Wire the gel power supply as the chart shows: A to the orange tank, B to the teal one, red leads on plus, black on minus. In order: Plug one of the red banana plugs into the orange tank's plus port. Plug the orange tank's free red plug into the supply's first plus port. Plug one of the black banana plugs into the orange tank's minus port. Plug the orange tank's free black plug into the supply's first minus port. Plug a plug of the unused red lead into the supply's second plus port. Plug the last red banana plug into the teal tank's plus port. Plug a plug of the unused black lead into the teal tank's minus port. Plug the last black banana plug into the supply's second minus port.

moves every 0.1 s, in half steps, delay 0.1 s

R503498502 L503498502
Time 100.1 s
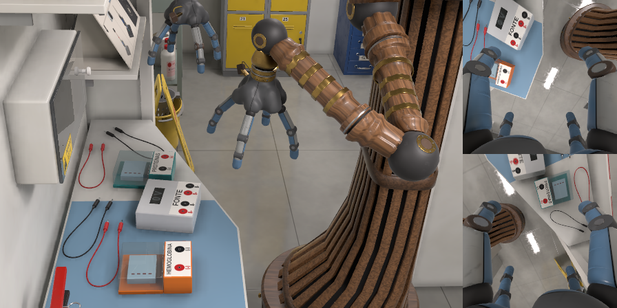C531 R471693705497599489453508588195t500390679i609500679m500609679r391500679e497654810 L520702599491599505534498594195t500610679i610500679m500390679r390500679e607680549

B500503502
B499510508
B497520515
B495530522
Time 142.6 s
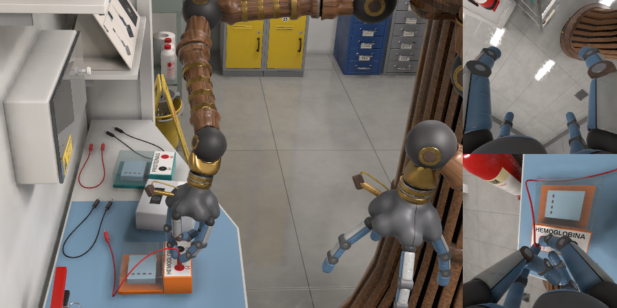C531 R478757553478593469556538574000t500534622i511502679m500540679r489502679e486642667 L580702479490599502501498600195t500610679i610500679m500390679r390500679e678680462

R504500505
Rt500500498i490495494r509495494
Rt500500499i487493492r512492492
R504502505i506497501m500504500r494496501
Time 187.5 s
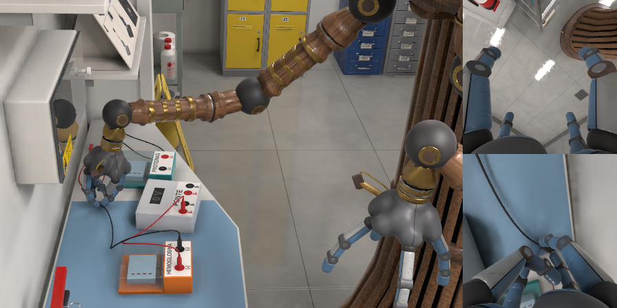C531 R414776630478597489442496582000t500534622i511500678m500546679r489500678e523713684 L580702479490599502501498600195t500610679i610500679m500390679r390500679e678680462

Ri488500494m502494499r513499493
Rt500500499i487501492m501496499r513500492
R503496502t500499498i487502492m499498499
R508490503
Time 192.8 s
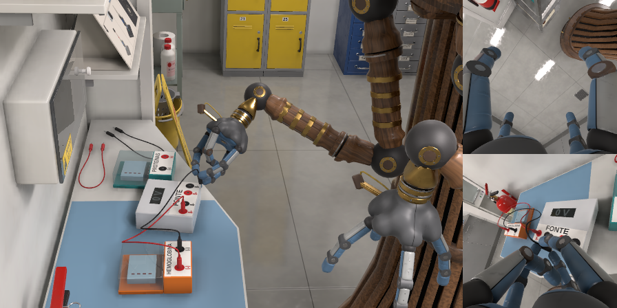C531 R486747628444554437536584541000t500534621i511500678m500541679r490500678e620738641 L580702479490599502501498600195t500610679i610500679m500390679r390500679e678680462

R459506455
R469508465500500500500
R478510476
R489510487
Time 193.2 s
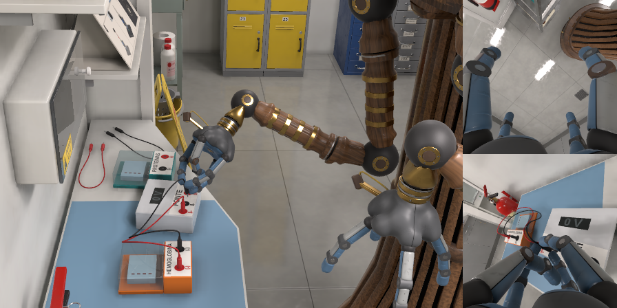C531 R477749618445555437537583541000t500534621i511500678m500541679r490500678e613740646 L580702479490599502501498600195t500610679i610500679m500390679r390500679e678680462

R498510496
R502508501
R502508504
R501508506
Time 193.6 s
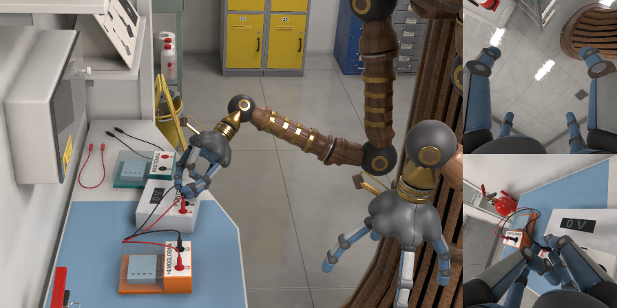C531 R476751617445555437537584541000t500534621i511500678m500541679r490500678e614740646 L580702479490599502501498600195t500610679i610500679m500390679r390500679e678680462

R502506504501502498500
R502506504505500494500
R503506502508500493500
R500502503506500495500
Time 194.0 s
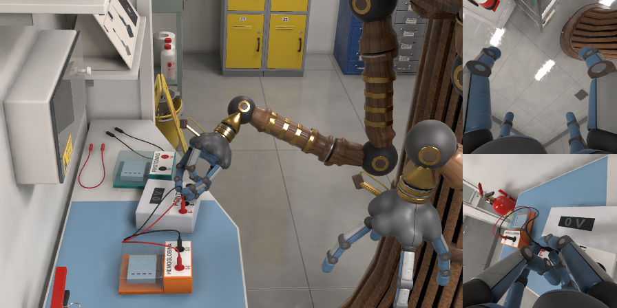C531 R476753617446557438538582542000t500534621i511500678m500541679r490500678e614740647 L580702479490599502501498600195t500610679i610500679m500390679r390500679e678680462

hold
hold
hold
R509500512505500496500
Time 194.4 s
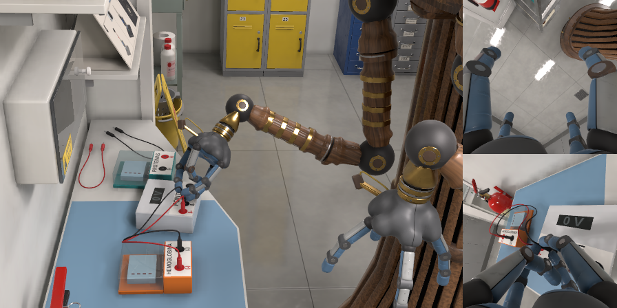C531 R476753617447560440540580544000t500534621i511500678m500541679r490500678e612740648 L580702479490599502501498600195t500610679i610500679m500390679r390500679e678680462

R514500518512500491500
R511500513519500484500
R502502504523500479500
R497504500525500476500
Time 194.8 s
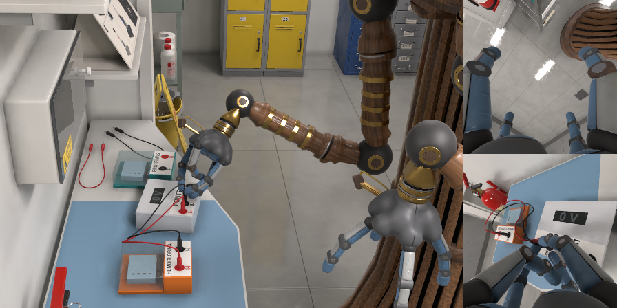C531 R478753619451568445545573551000t500534621i511499678m500541679r490499678e610741650 L581702479490599502501498600195t500610679i610500679m500390679r390500679e678680462

R496504499528500476500
R497506498528500476500
R498508499525500476500
R500506500521498481500
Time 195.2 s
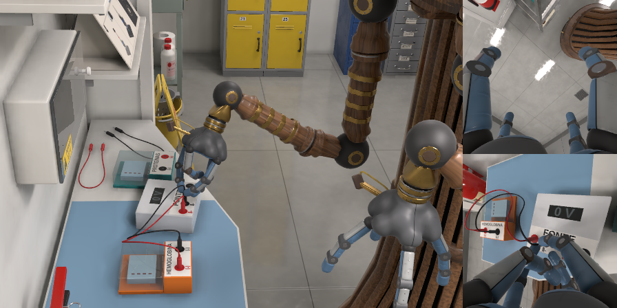C531 R477755619464585461557553563000t500534621i511498678m500541679r490498678e594743661 L580702479490599502501498600195t500610679i610500679m500390679r390500679e678680462

R500510503517498483500
R503514502511500488500t500500501i494503497m500499500r506504497
R503518502504500495500i490506496r510507495
R503520502i490509495r511509494
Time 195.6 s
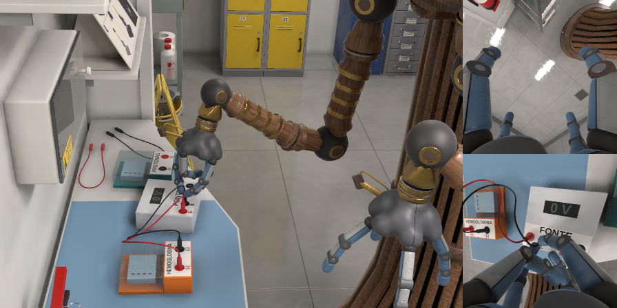C531 R478756620474592472562538569000t500534621i511497678m500541679r490496678e582742668 L580702479490599502501498600195t500610679i610500679m500390679r390500679e678680462

R502516504i490509495r511509494
R503516502t500500499i488509493r512509493
hold
R502506501
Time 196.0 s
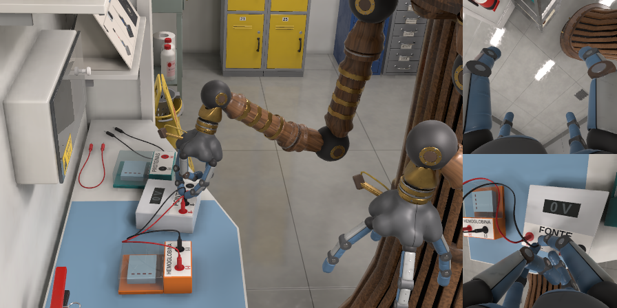C531 R478757619474592472562538569000t500534621i511498678m500540679r490497678e583742668 L581702479490599502501498600195t500610679i610500679m500390679r390500679e678680462

R500496500
R500496500
Rt500500501i494499497r506500497
Ri489496494r511497494
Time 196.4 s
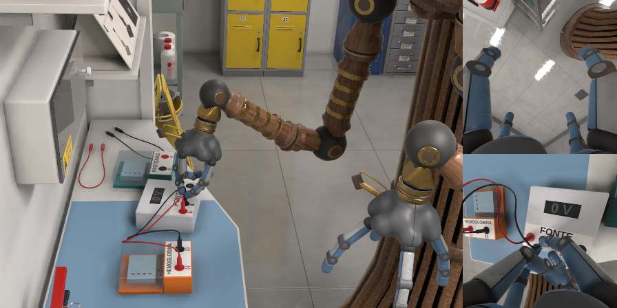C531 R477756619474593472562538569000t500534621i511502678m500540679r490502678e581742668 L580702479490599502501498600195t500610679i610500679m500390679r390500679e678680461

Ri488495493r511496494
Ri487497492r512498493
Rt500500499i506498501m500505500r494499501
Ri506500501r494500501
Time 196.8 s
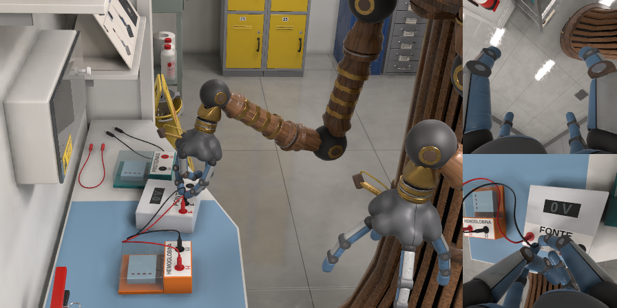C531 R478756619475593472562538569000t500534622i511497678m500540679r489497678e581742668 L580702479490599502501498600195t500610679i610500679m500390679r390500679e678680462

Ri506501501r494502501
Ri506502500r494502500
Rt500500501i505502500
Ri503502500r497501500
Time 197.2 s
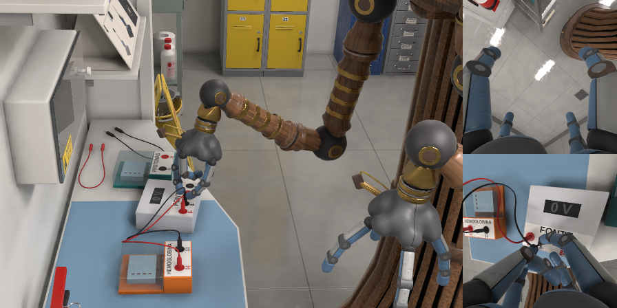C531 R478756619475593472562538569000t500534621i517498679m500545679r483499679e581742668 L580702479490599502501498600195t500610679i610500679m500390679r390500679e678680462

hold
hold
hold
Rt500500499
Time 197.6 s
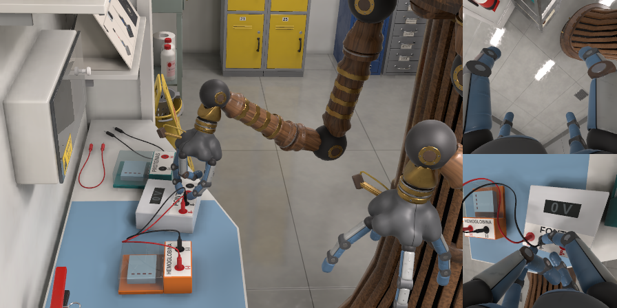C531 R477756619475593472562538569000t500534622i520500679m500545679r480500679e581742668 L580702479490599502501498600195t500610679i610500679m500390679r390500679e678680462

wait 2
R503476510
R500452520t500500501
R489438539502494504500
R476436557506488509500e448488541
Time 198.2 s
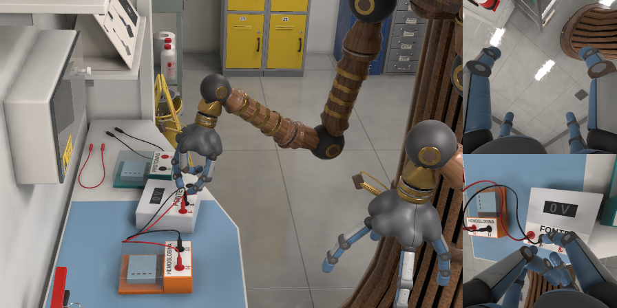C531 R477751621474593472562538569000t500534621i520500679m500545679r480500679e579741670 L580702479490599502501498600195t500610679i610500679m500390679r390500679e678680462

R462446569514478518500e456488542
R452464572521468525500e474492533
R445480571524464528500t500500499e487494525
R442492572526466529500e496498522
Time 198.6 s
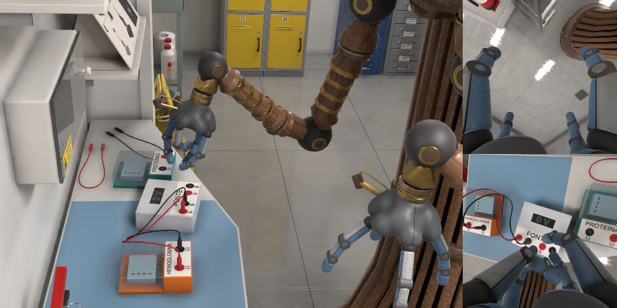C531 R469740634467591477545537581000t500534622i520500679m500545679r480500679e571739678 L580702479490599502501498600195t500610679i610500679m500390679r390500679e678680462

R442500572529466528500
R441506571530466530500
R439512569532468528500t500500501
R440518568533470526500
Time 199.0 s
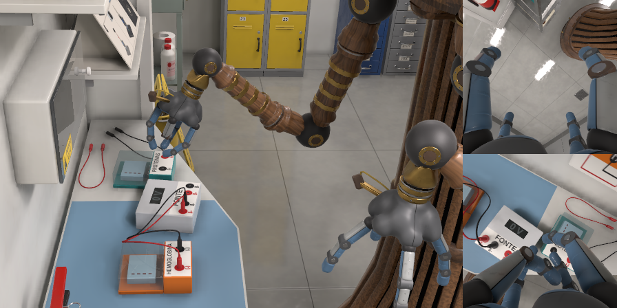C531 R456739650453587485514524596000t500534621i520500679m500545679r480500679e571739682 L580702479490599502501498600195t500610679i610500679m500390679r390500679e678680462

R449522559531472522500
R457522548526478519500
R470522535521484515500e516504499
R481520523516490512500t500500499
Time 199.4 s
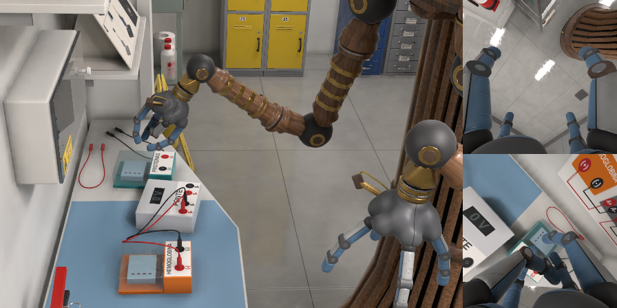C531 R444743663442581492490503600000t500534622i520500679m500545679r480500679e573739683 L580702479490599502501498600195t500610679i610500679m500390679r390500679e678680462

R493512510508494506500t500500498
R500504503t500500499
hold
Rt500500501
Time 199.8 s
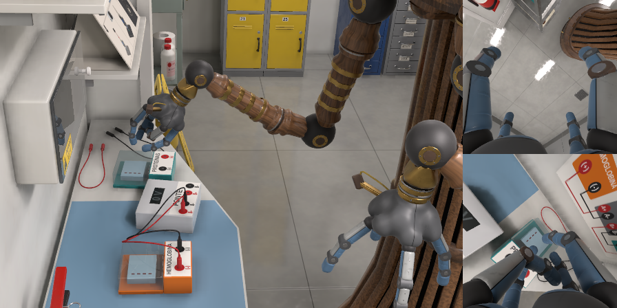C531 R441746665439579495485495599000t500534620i520500679m500545679r480500679e575740682 L580702479490599502501498600195t500610679i610500679m500390679r390500679e678680462

Rt500500501
Rt500500501 B499492498
B497477496
B494462494
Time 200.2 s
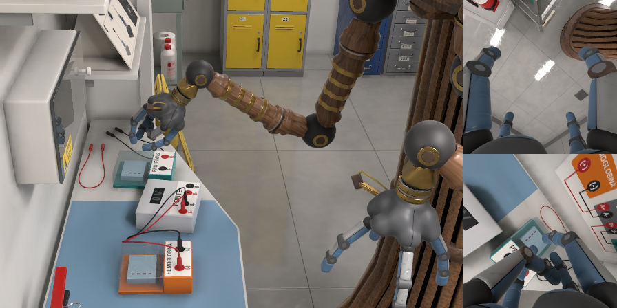C531 R441746667439579496486494599000t500534622i520500679m500545679r480500679e575740683 L580703481490599503502497600195t500610679i610500679m500390679r390500679e677680463

Rt500500499 B492452492
B491446491
B492447491
B493453492
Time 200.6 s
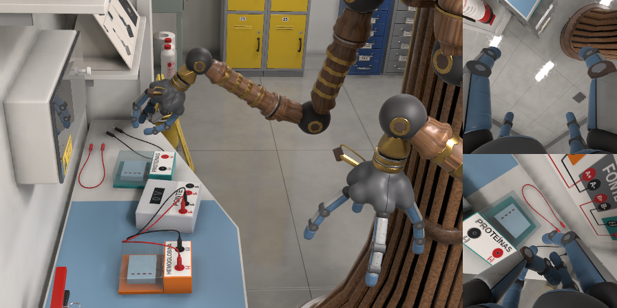C531 R439746696439579496488495599000t500534621i520500679m500545679r480500679e574740704 L573701506490600502504498600195t500610679i610500679m500390679r390500679e671680481

Rt500500501 B494464494
B496479496
hold
hold
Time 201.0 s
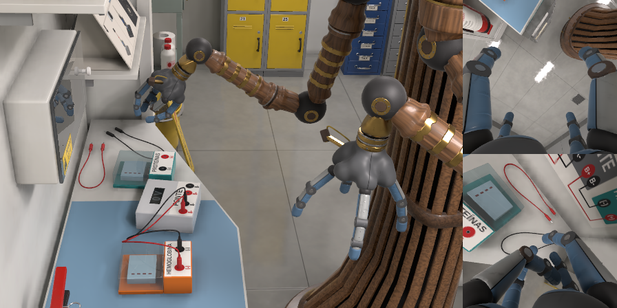C531 R438747712439579497489496599000t500534621i520500679m500545679r480500679e573740722 L569701520490600502506498600195t500610679i610500679m500390679r390500679e666680497

hold
Rt500500499
hold
hold
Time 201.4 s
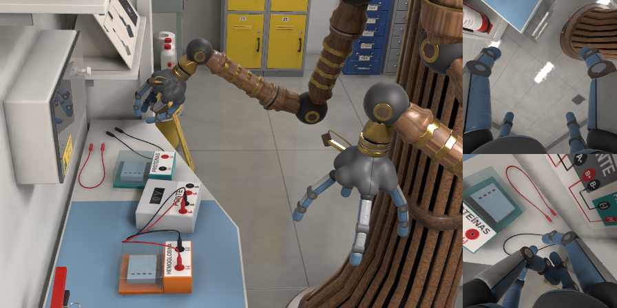C531 R438746710439579498490495599000t500534621i520500679m500545679r480500679e573740721 L570702518490599503506498600195t500610679i610500679m500390679r390500679e666680496

hold
Rt500500501
hold
hold
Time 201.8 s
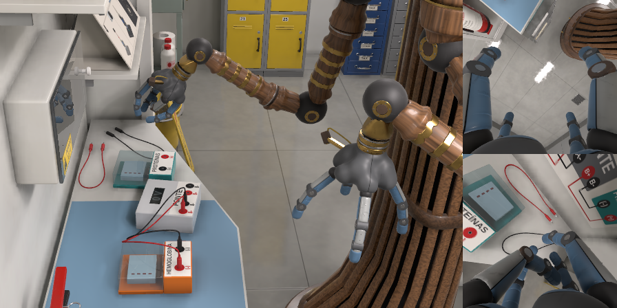C531 R438746711439579498490495599000t500534621i520500679m500545679r480500679e573740722 L569702519490599503506498600195t500610679i610500679m500390679r390500679e666680497

R484508508500500497500
R463520517500500493500
R442534525500500490500t500500499
R432540525501500488500
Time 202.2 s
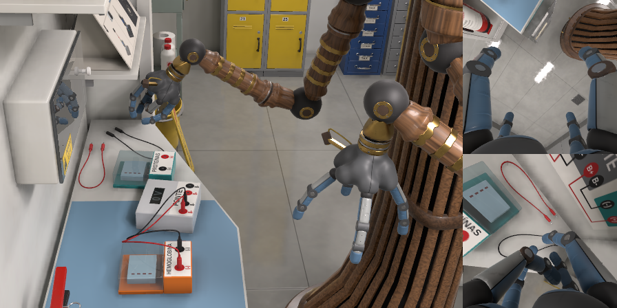C531 R433749713442581498489495599000t500534622i520500679m500545679r480500679e569738726 L570702519490599503506498600195t500610679i610500679m500390679r390500679e666680497

R435540522501500488500
R444534519500500490500
R461528513499500494500t500500501e455474527
R475522507500498497500
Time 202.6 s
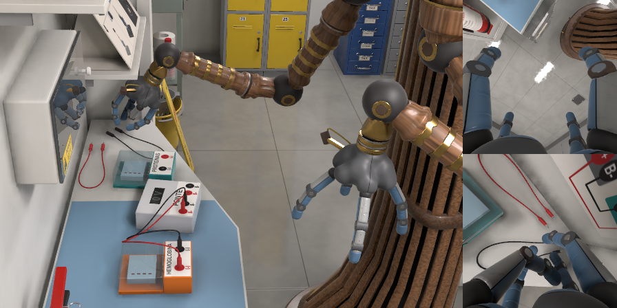C531 R419758717449586499489495599000t500534621i520500679m500545679r480500679e554731735 L569702519490599503506498600195t500610679i610500679m500390679r390500679e666680497

R489512505
R496504502500500500500
hold
Rt500500499
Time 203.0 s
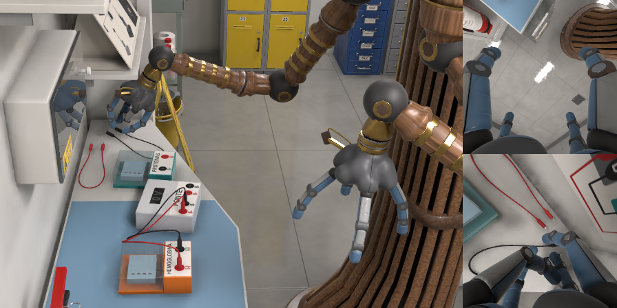C531 R417761717450587499489495599000t500534622i520500679m500545679r480500679e550729738 L570702519490599503506498600195t500610679i610500679m500390679r390500679e667680497

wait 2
Ri502500500r505500500
Rt500500501
Ri502500500
hold
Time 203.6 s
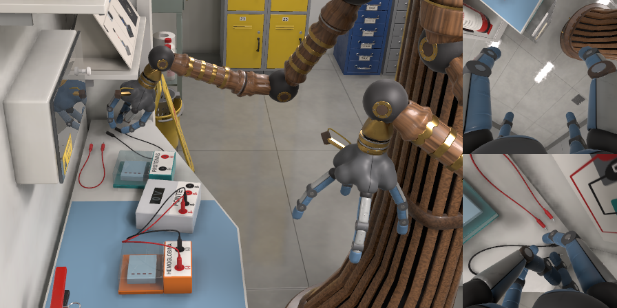C531 R417761717450587499489495599000t500534621i521500679m500545679r484500679e550729738 L570702519490599503506498600195t500610679i610500679m500390679r390500679e666680497

hold
hold
Rt500500499
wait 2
R495502496499500504500
